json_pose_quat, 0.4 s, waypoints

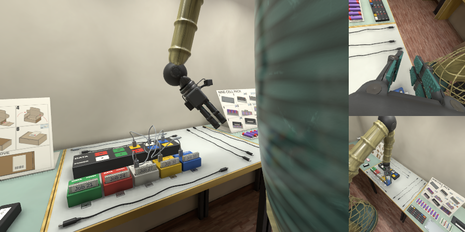R 428 -378 958, -53 -41 -74, -60 80 0, 30. Base. Camera 153 178 1096, 65 -74 -20, -75 -66 -2
{"arm": {"position": [0.428, -0.378, 0.958], "rotation": [0.341, 0.295, -0.885, 0.116], "gripper": 0.030}, "base": [0.000, 0.000, 0.000]}

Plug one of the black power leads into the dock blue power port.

{"arm": {"position": [0.396, -0.440, 0.953], "rotation": [0.487, 0.037, -0.873, 0.019]}}
